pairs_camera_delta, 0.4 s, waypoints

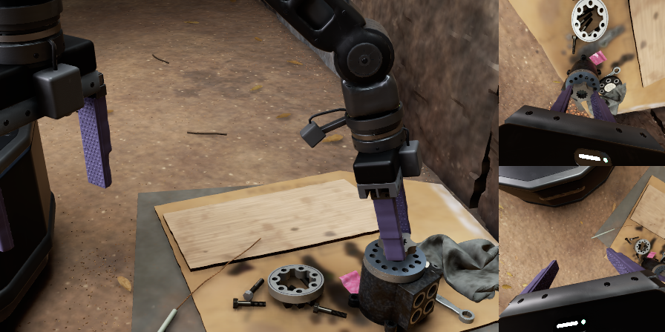R -183 33 548, -1 87 50, 52 -42 74, 110. L 198 97 786, 26 88 40, 35 -47 81, 44. Camera 601, 1 -87 -50

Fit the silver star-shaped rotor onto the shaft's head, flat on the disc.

R: position x=+0 y=+0 z=+0 rotation rx=+0.0 ry=+0.0 rz=-0.1 | L: position x=+0 y=+8 z=+5 grip=-9
